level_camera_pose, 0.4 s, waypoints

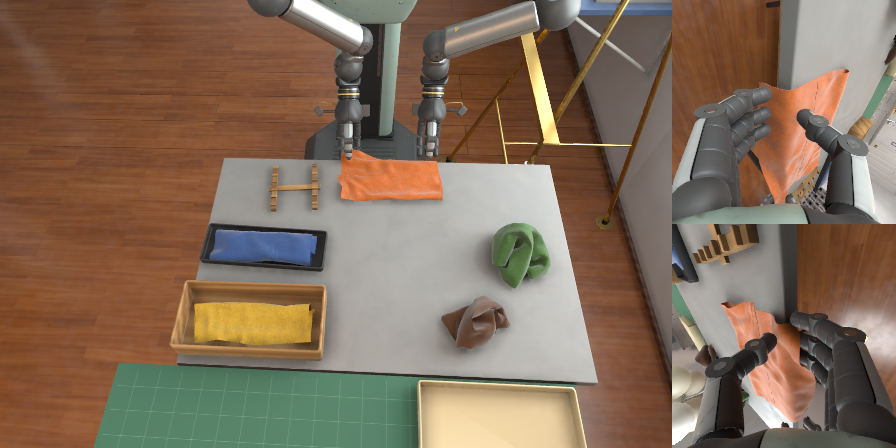R -1 1072 930, -1 74 -67, 4 67 74, 15, tips 0 -17 144, 23 16 146, 0 16 146, -23 16 146. L 223 1075 928, -6 73 -68, -5 -68 -73, 28, tips 0 23 145, 23 -22 146, 0 -22 147, -23 -22 147. Base. Camera 1870, -3 84 54, 100 4 0
R500768482499574433504567574015t500500500i500500500m500500500r500500500 L556769482494573432495432427028t500500500i500500500m500500500r500500500 B500500500

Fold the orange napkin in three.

R500768483499574432504568574006t500505501i500495500m500495500r500494500 L556770483494572431495431428039t500507500i500494500m500494500r500494500
